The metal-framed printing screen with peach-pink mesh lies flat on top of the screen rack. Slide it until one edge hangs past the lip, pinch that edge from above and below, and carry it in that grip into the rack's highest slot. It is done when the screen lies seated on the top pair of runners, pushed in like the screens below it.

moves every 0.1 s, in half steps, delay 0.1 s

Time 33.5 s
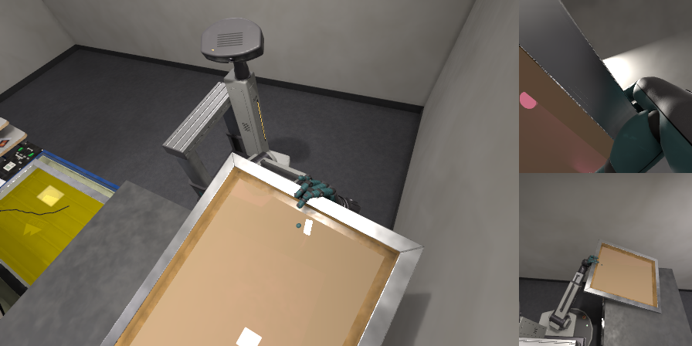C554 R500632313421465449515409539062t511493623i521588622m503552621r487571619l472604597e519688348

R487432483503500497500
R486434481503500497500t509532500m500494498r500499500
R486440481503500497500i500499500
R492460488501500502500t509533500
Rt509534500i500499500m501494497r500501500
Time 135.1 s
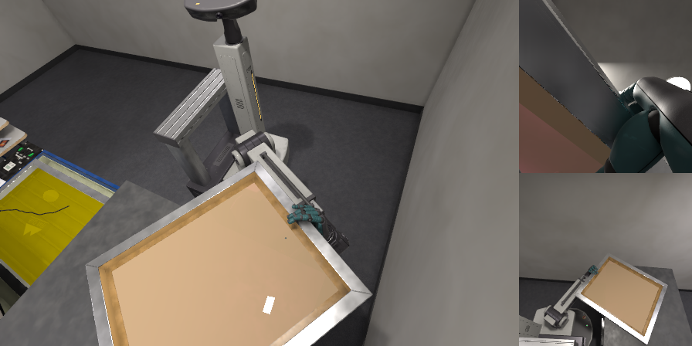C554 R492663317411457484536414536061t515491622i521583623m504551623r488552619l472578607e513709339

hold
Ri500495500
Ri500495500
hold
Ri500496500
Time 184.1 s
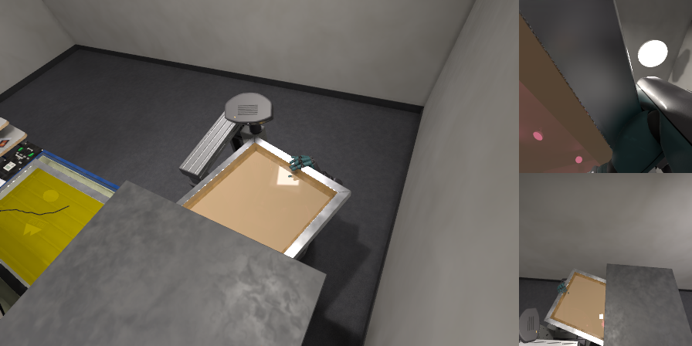C554 R496700392404475488518413545027t507502624i519544617m505545621r488558619l468572608e521755397

R460462470491496498500t507531497l503494500
R473470479
R481478485494500500500l501494500
R489488491
R493494496491502498500t510531498l500491500
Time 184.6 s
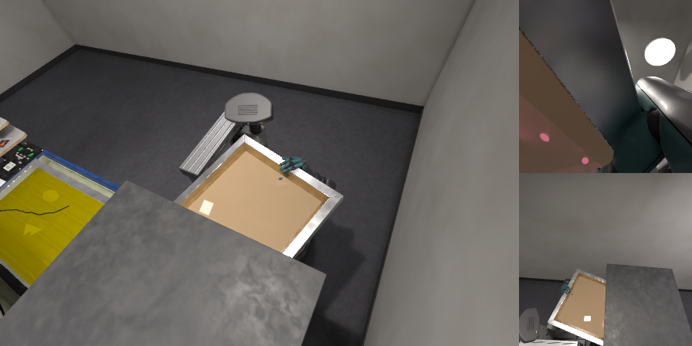C554 R487692385405474485517412545028t503501623i520543617m505545621r488558619l470575608e514749392

hold
hold
R500498500t511531498l500490500
R500506500e498510499
R500522500e498526499
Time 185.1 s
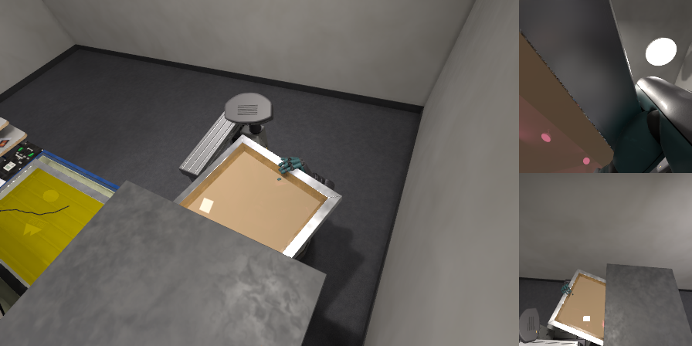C554 R487692384405474485517412545028t503501623i520543617m505545621r488558619l470575608e514749392

R500532500e497536497
R499532498
R499524496e498524499
hold
hold
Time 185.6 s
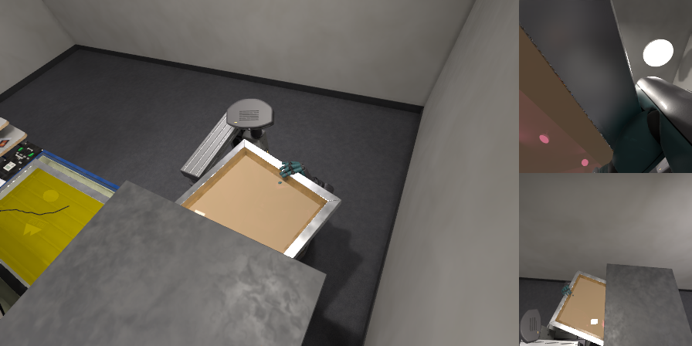C554 R487700385405473485518413545028t505502623i520543617m505545621r488558619l469574608e513757392

hold
R499498498
hold
R499500498
R499510498
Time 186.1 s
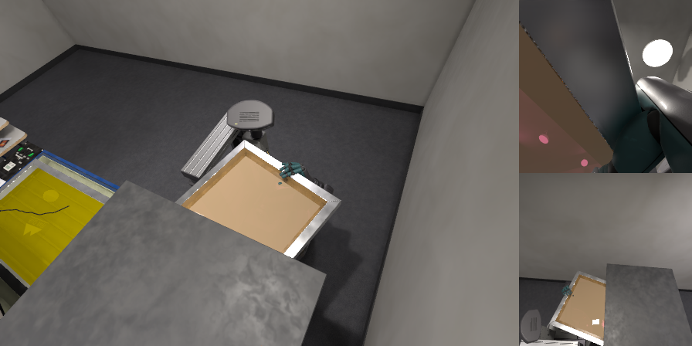C554 R487700385405472486519413545028t505502623i520543617m505545621r488558619l469573608e513758392

R499524498494502493500e501522502
R499534498t507531497m501485490l500491500e501532502
R498534499e502532501
R498520499
hold
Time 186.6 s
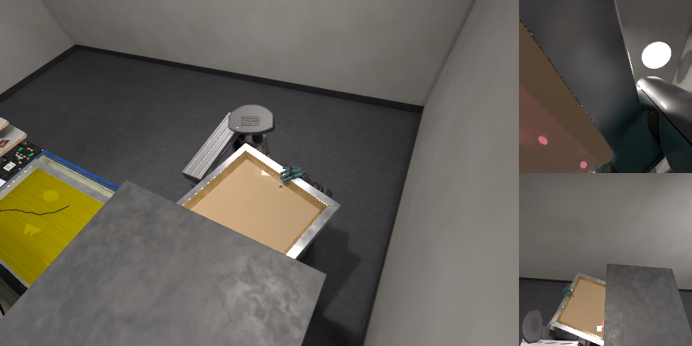C554 R487708385405471486521413544026t506504623i519544617m505546621r488559619l469573608e513765392

hold
R483500486487502489500
R467502472481506491500t505529497l501491500
R452502458479512492500
R438502449477516492500
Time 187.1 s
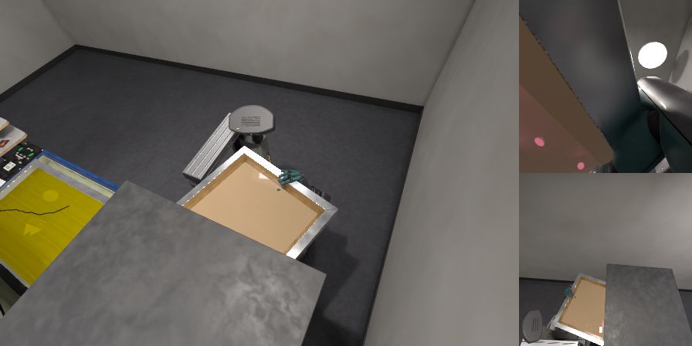C554 R484709381405469489522414547026t505504623i519544617m505546621r488559619l469574608e510767388

R426502446475516493500t511533497i500490495m501491496r500496499l504493500
R418502447475516493500
R417502449479512492500t511532497m501489494r500494498l502493500
R417500451483506492500m503485491r500492497l499493500
R418500455483502492500
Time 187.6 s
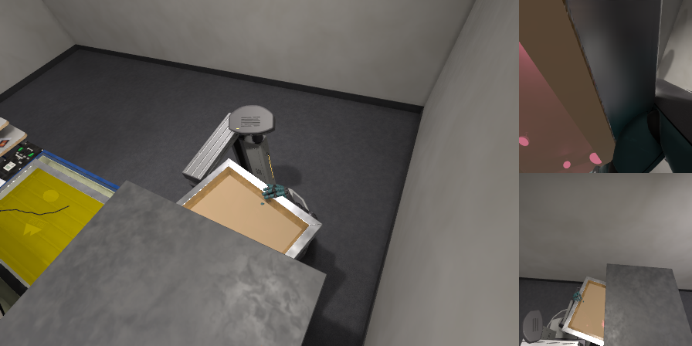C554 R466710367405468498527419552028t505504623i521545618m504550624r488563620l472576607e496768372

R421500456486500494500
R428498458486498494500t509531497l498491501
R433498463486496494500
R444498470488498493500
R454500476487498491500m501484490l498493500
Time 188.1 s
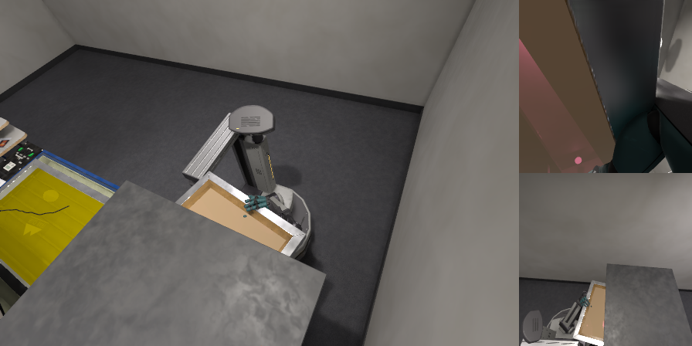C554 R449710355406468491523419555028t505504623i521545618m504550624r488563620l472577607e483768365

R469500486
Rt510531497m501487493r500492497l501492500
Rl501490501
hold
R484502496r500493498l500491501
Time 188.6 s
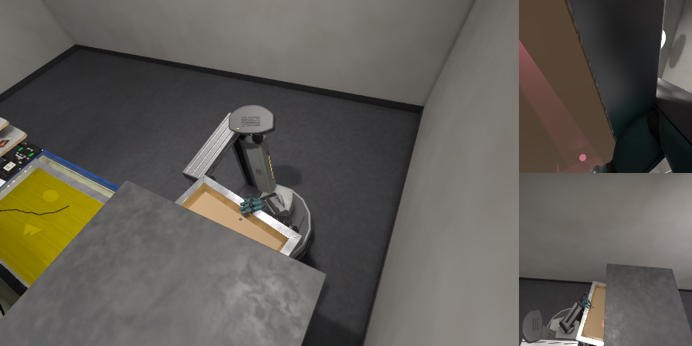C554 R446710353406468489521419555028t505505623i521546618m504551624r488564620l473578607e480768363

R482500487488502495500l500497500
R476496474488498495500
R466494460491496496500
R453494453491494498500l500490501
R451498452492488500500
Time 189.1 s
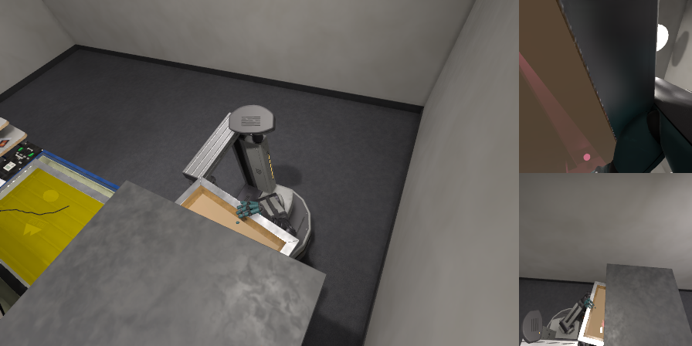C554 R442709348406468487519419556028t502506623i521546618m503551624r488565620l473581607e478767360

R446500449492486502500
R443502446493484504500l500501500
R441502446493482504500
R444502450493482506500
R447502455493484506500
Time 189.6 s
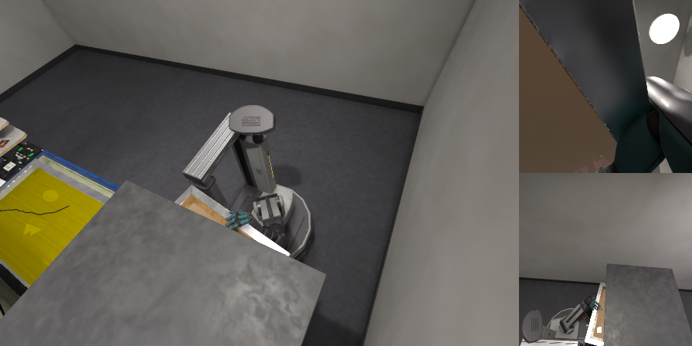C554 R433708336408468477514419556025t498507622i521545618m503550624r487565620l473587605e471766353

R460502470491488505500t516529498l499498501
hold
hold
hold
R491500507
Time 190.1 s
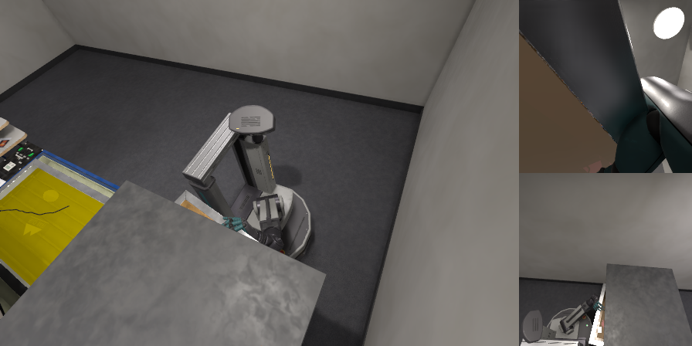C554 R429708331409468473512419557024t497508622i520544618m503549623r487564620l473588605e467765350

R497500520
R503498530
R507496538490498503500
R507496540
R506496536
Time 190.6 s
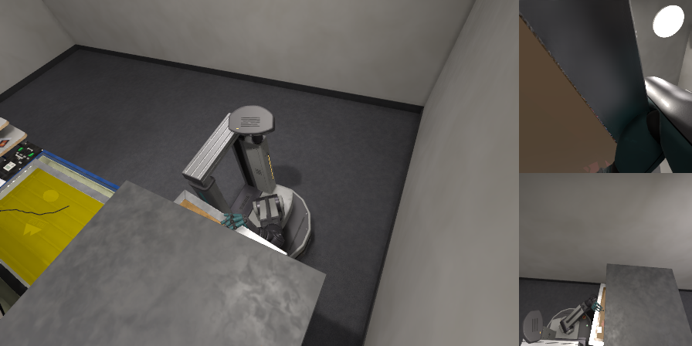C554 R430708335410467472512419557025t499506622i520544617m503549623r488563620l472587605e468766354

R503496524
R499496513
Rt514530498i499491495l501499500
hold
R496496501
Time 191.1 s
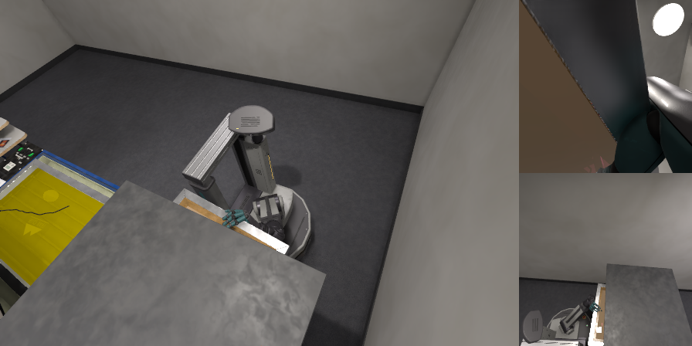C554 R431708339410467470511419558025t499506622i520543617m503549623r488563620l472585605e468766358

R496496487t513530498i499494497l501503499
R493496467492502502500
R482496451495500504500
R472496446497498503500l499501500
R470496448
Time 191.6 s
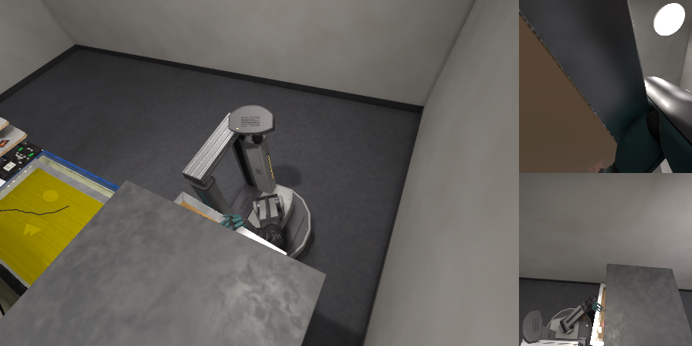C554 R428708332411466470511419558025t497506622i521543617m503549623r487563620l473588604e467766354

R473496456497498503500
R479496479497498505500t516530498l500499500
R487496506497498505500
R501496525497496503500
R509496539494496502500m502489494l500503499
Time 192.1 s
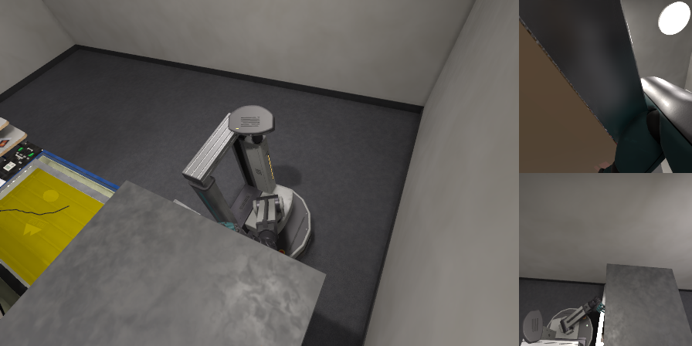C554 R423708325412466468511418556025t498506622i521543617m503548623r487562620l472587605e461766347

R513496552494494502500
R514496554
R507496540t515531498i498492496r500494498l500503499
hold
R496496509492502502500
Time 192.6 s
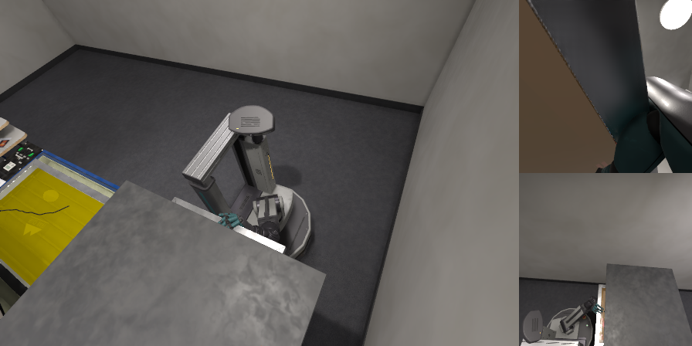C554 R426708334413467463508418556027t501504623i521544617m503548623r487562620l472591603e464766357

hold
hold
R498496513492506502500t512532498
R501496516492508502500
R501496504494506502500
R499496484497500503500
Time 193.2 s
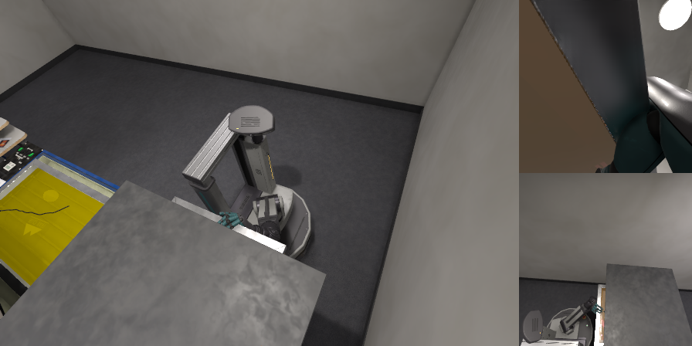C554 R427708335413467464508418557028t501504623i521544617m503548623r487562620l472592603e464766358

R495496462499496504500t510532497r501495498
R489496449501492504500
R486496444503490503500
R488496449504490505500
R493498469503494503500t515530499i498491495r500498499
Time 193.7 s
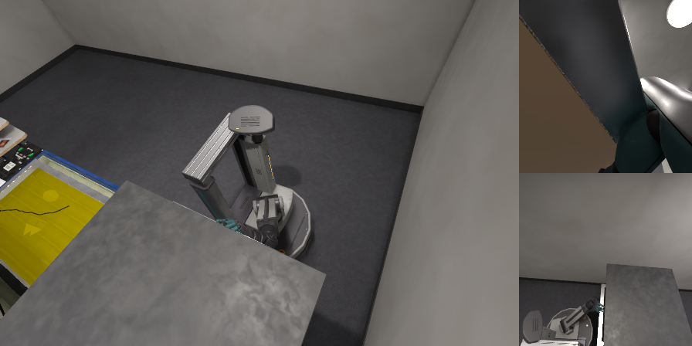C554 R425708326416467458506416554024t497506622i521543617m503547622r488560619l472592603e462766353

hold
Rt517530498r500499500
hold
R500496500
R491496505496498501500
R482496511494498500500
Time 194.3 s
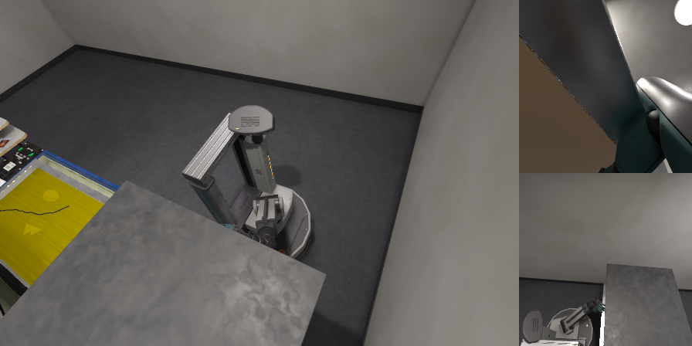C554 R423708322417468455505415552022t497507622i521542616m503546622r488560619l472592603e461766351

R482496516494500500500
R488494516496500499500t518530499i499494497r500498499
R494494523495498497500
R500494529t516530498i499493496r500497499
R501494533493496498500
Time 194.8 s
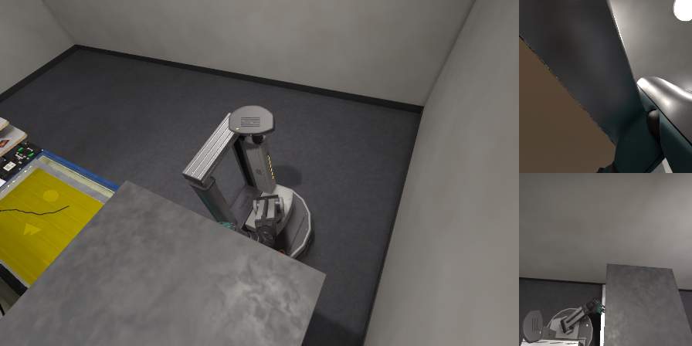C554 R422708324417469455503415553024t499506622i520543617m504546622r488560619l472592603e459766353

R501494533
R497494526494498500500
hold
hold
hold
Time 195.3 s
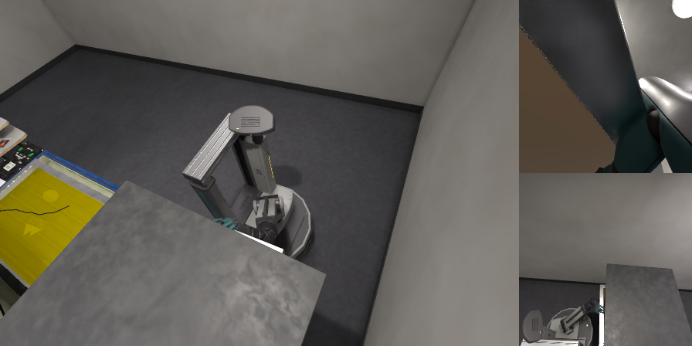C554 R423708328418468453502416554023t500506622i520541616m503547622r488561619l472592603e461766357

R498492499496500499500
R504492486498500501500
R506494469499500504500
R506498457501500504500
R501498452503500503500
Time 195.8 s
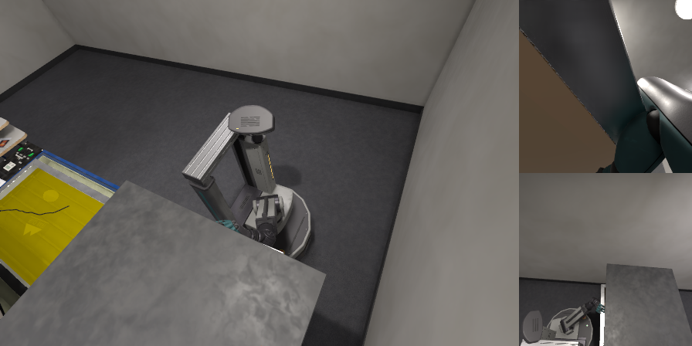C554 R424708324418468452503415552023t499506622i520542616m503547622r488560619l472592603e461766355

R496496456503500503500
R493496462
R492494471503498503500
R493494481
R492496486
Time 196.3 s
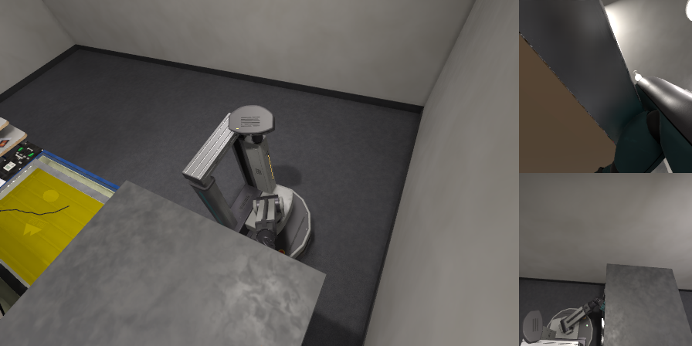C554 R423708315419470450504412547022t499507622i520542616m504545622r488559618l472592603e460765348

R492496488
hold
Rt517528498i499493496m501493496
hold
R496498495501500504500t513522500i499495497m500495497
